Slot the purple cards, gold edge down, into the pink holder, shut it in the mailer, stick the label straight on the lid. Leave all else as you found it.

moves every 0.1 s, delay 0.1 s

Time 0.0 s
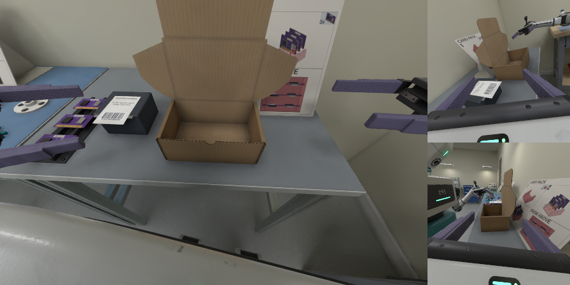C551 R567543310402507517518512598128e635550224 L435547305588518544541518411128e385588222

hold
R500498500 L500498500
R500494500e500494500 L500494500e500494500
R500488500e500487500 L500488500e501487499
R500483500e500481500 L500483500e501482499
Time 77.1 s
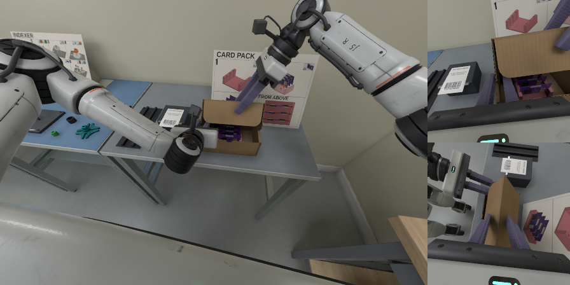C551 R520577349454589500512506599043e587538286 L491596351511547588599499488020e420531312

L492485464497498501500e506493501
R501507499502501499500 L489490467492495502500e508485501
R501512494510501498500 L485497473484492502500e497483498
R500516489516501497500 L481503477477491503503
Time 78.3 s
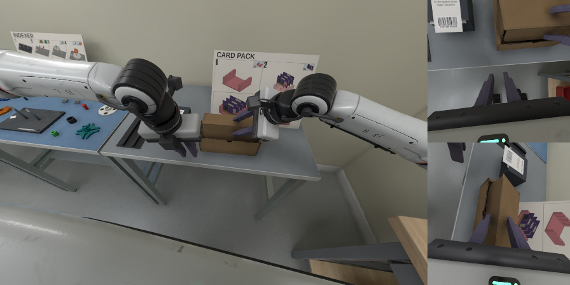C551 R519592340460577550511450586043e610553269 L482596313515598516599486493025e397528301

R500506492477499502500 L509491491479506477500
R500505496476499502500 L508488498481504475500
R499507497476500503500 L505486506485501473500
R499507498477500503500 L501485513487498471500
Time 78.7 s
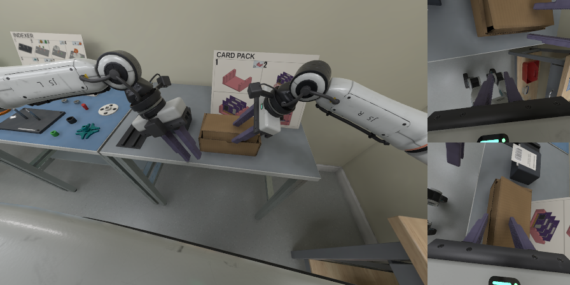C551 R519595336458587524512479597056e606551274 L486592308546587483588452495028e385536292

R499509498478500503500 L494486522490494471500
R499511499482500502500 L487489530493491472504
R500508499490500501500 L478493536495487473500
R500500499497501500500 L469497540497483475505
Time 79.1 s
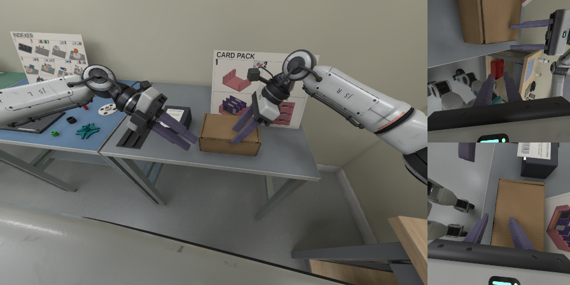C551 R519598335453588496512511599056e597551280 L484586318580556477559420511028e376543280

R500484500500502499500 L460503542499480479500
R501471503501505499497 L454509540501478482500
R503473508501513499500 L450514536501478486500
R506482511501521498495 L447517532501479490503
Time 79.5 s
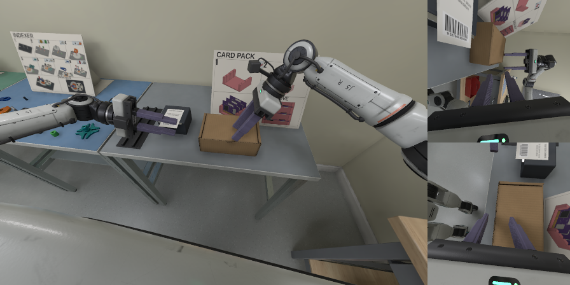C551 R519592335454588495516513598056e596548281 L466587336597525503524406525033e371546269

R507488513501526498500 L445519526501479494500
R508491514501529497500 L449520520501481496500
R509491515501529497500 L470512511501489498500
R509492514501529498496 L491504504
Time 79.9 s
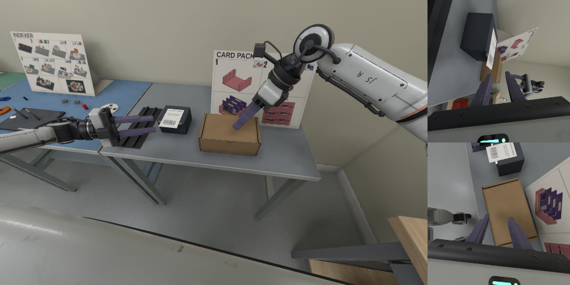C551 R522586341459590514551511585051e600543279 L442595348593514533505404528036e368545263

R510492514501529498500
R510492513501529497500
R509491513501530497500
R510491513501530497497
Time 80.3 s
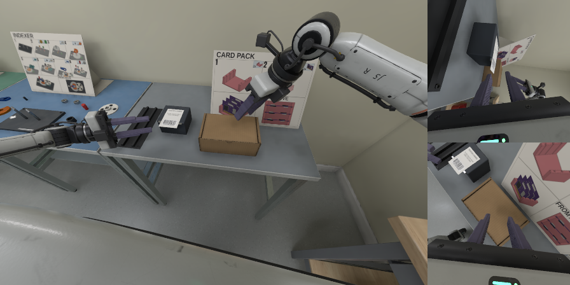C551 R526582347472591531583507555047e601538279 L440596349592514536504404527036e368545263

R511492512501529497500
R510491512502529497500
R511491511502529497500
R510492509501527497500
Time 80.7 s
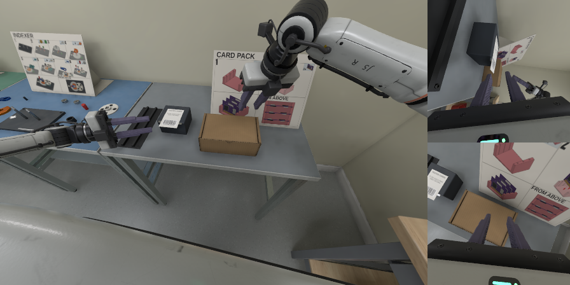C551 R531579353493591541599502513044e595533282 L440596349592514536504404527036e368545263

R506496505501516498500
hold
R500500500500500500500
hold
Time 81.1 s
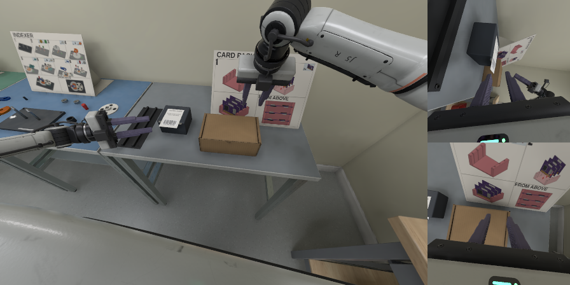C551 R534576355506590542599500487044e590530284 L440596349592514536504404527036e368545262

L500500500
L502502501
L510508503
L518513506e506509513
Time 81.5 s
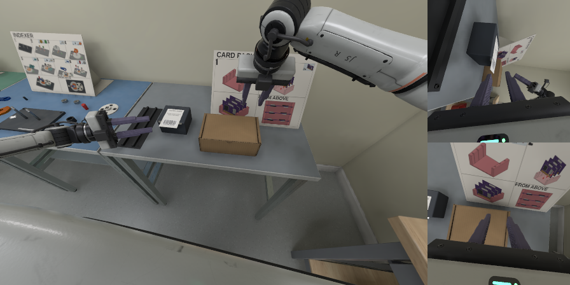C551 R534576355506591542599500487044e590530284 L441596349592514536504404527036e368545263

L522511508
L521507509
L521506507
L519504507
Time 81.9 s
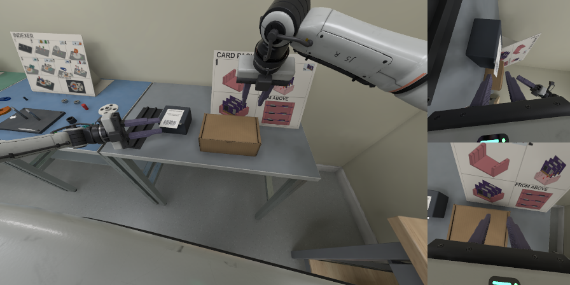C551 R534577355506591542599500488044e590530284 L449601352592514536504404527036e371550268

L511502504
L503500501
hold
L499500500500500500464
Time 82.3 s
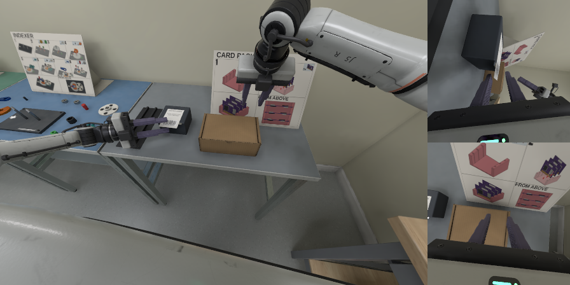C551 R534577355506591542599500488044e590530284 L454602354592514536504404527036e372552270

hold
L500500500
hold
hold
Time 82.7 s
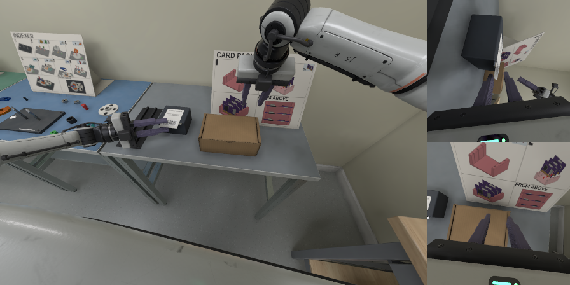C551 R534577355506591542599500488044e590530284 L454602354592514536504404527017e372552270

hold
hold
hold
L500488496
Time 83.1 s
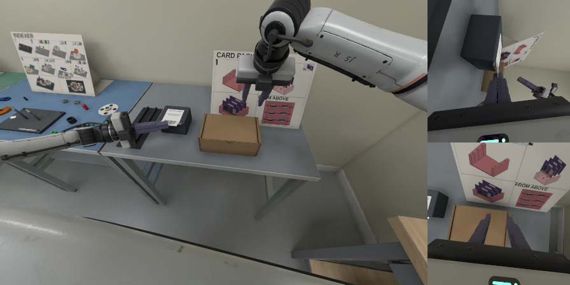C551 R534577355506591542599500488044e590530284 L454602354592513536504404527000e372552270

L499474492
L500468491
L506471491
L522480491
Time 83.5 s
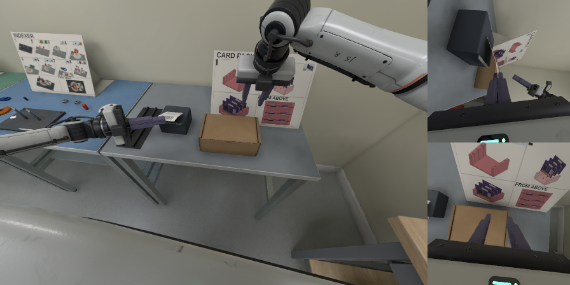C551 R534576355506591542599500488044e590530285 L455591351592514536504404527000e369547266

L538488491
L547493491500499499500
L548494492
L548495492500499500500
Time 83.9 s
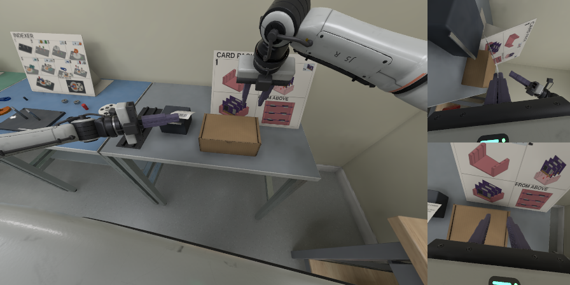C551 R534577355506591542599500488044e590530284 L472586347592514537503404527000e369546266

L548495493
L548496494
L548495494500499500500
L548496494
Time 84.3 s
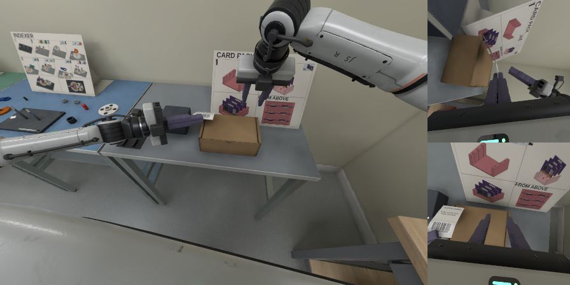C551 R534577355506591542599500488044e590530284 L493584344592514537503404527000e374552273

L547498494
L541502494
L532509494500499500500
R500500500 L518519494
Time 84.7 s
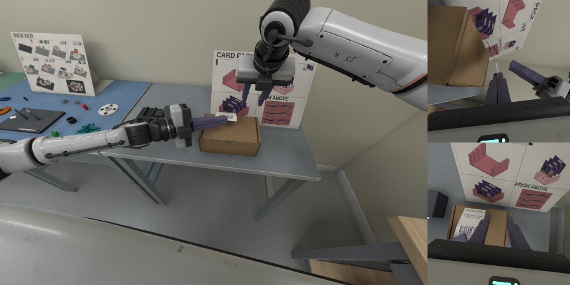C551 R534577355506591542599500488044e590530284 L513584341591514538503404527000e383562283

L506527494
L500526495
L499520496
L499511498
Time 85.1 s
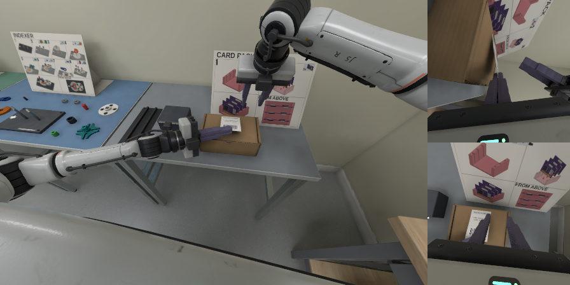C551 R534576355506591542599500488044e590530284 L516594339591513539503404527000e388572281

hold
hold
R488515506 L501500499
R476530512500499500500 L501500498500501500500
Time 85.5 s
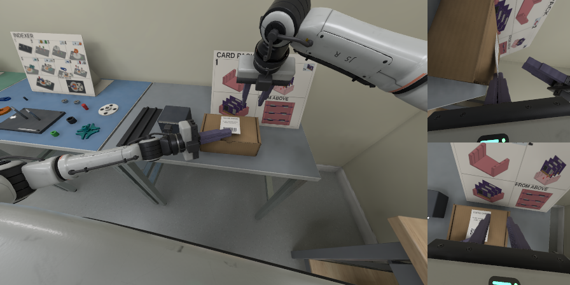C551 R533577356505590542599500487044e590530284 L516597339591514539503404527000e388574280

R471536514
R472534514500499500500
R478530511
R486527507
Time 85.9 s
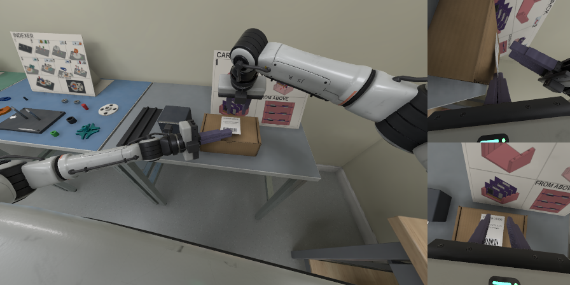C551 R521593361505591541599499489044e579536289 L516597338591513538503404527000e388574280

R493523503
R498519501
R500511500
L500500499500500500513
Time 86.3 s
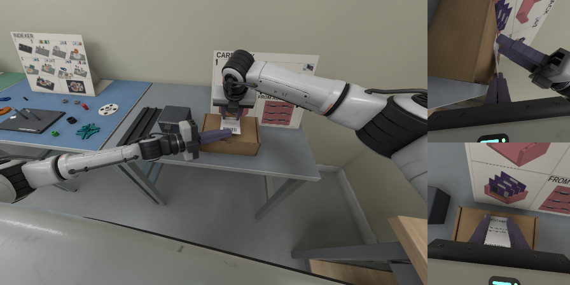C551 R518600363505590542599500489044e575541290 L516597339591514538503404527000e388574280

L500499499
L500497500
hold
L498499498
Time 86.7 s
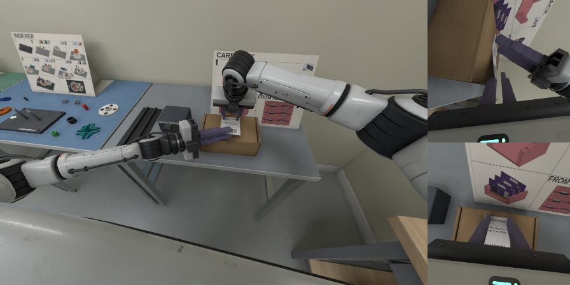C551 R518600363505590543599500489044e575541290 L516596339591514538503404527013e388574280

L489498495
R500508500499499500500 L479497493
L475497491
L475494490500501500507
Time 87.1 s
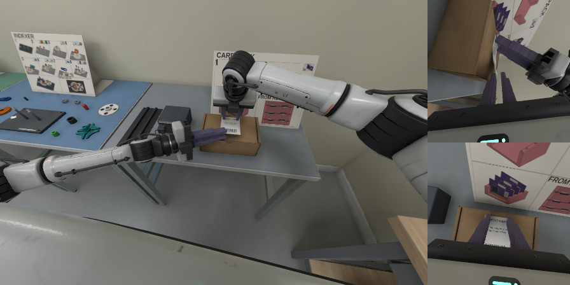C551 R518600363505590543599500489044e575541290 L510595336591514538503404527013e384571277

L474489490
R500506499 L472483490500500500517
R500499492 L471478490
R499492484 L474477490e481466482
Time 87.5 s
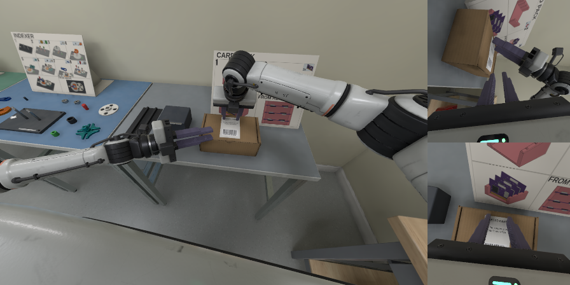C551 R518600362505590543599500489044e575541289 L497589331591514538503404527029e375563268

R498492479 L485485493
R498499478 L495494498
R499510487
R500515496
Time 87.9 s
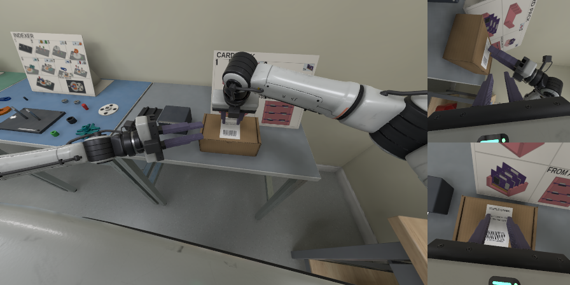C551 R517598354504590543599500490044e580540288 L492583328591514538503404527030e370553263

R500510499
hold
hold
hold
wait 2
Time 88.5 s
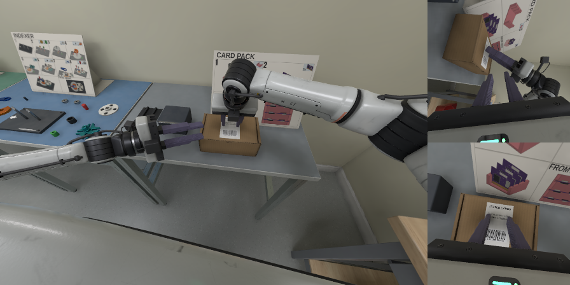C551 R517600354504590543599500490044e580542288 L492583328591514538503404527030e370553263

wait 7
L500501502
hold
hold
hold
R499498492
R498490483
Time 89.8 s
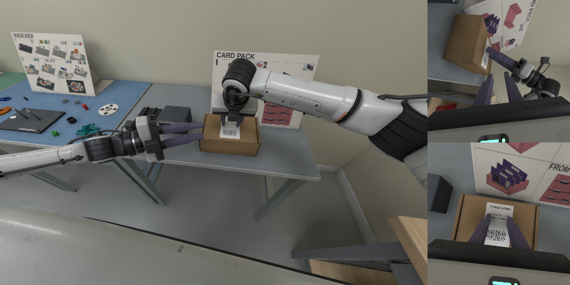C551 R517600354504590543599500490044e580542288 L492583329591514538503404527030e370553264

R498491479
R498501478
R499511486
R500515496
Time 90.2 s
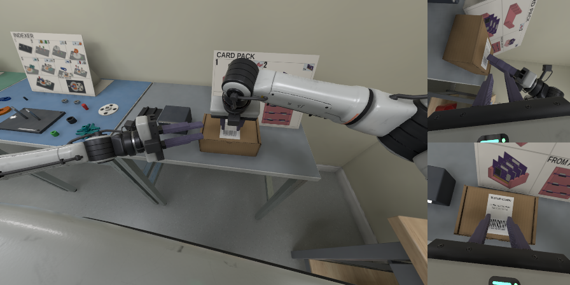C551 R516598345504590542599500490044e583541287 L492583329591514538503404527030e370553263

R499510500
hold
hold
hold
hold
